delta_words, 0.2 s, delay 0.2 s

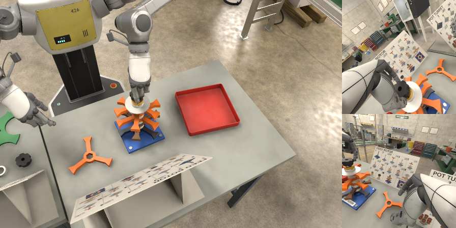R -356 771 496, 36 91 23, 54 0 -84, 34, tips 13 16 134, 17 85 135, 7 47 80, -11 44 71. L -71 740 576, -1 100 1, -15 -1 99, 27, tips 14 -20 134, 16 -78 135, 7 -48 68, -11 -46 60. Base. Camera 997, 5 83 56, 100 -6 0

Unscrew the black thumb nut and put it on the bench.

R right 0 open 1t500500500i500500500m500500500r501500500 L right 0 ccw 47 tipright 1 close 15t501483497i502518496m500500500r500500500 B500500500
